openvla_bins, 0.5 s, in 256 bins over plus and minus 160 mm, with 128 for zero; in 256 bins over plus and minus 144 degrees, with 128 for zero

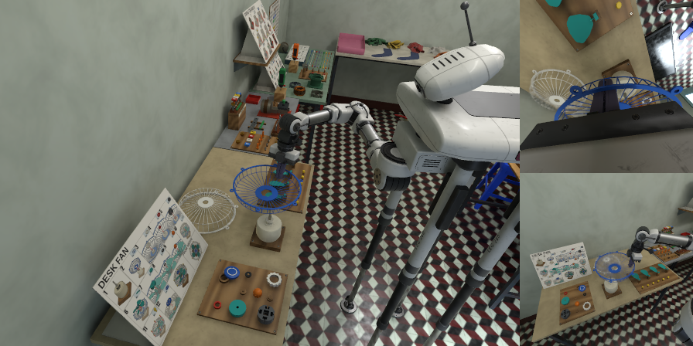R 80 10 1368, -15 87 47, 87 35 -36, 1. Base. Camera 1044, 5 -79 -61

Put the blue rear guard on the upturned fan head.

140 155 106 128 127 128 0 128 128 128
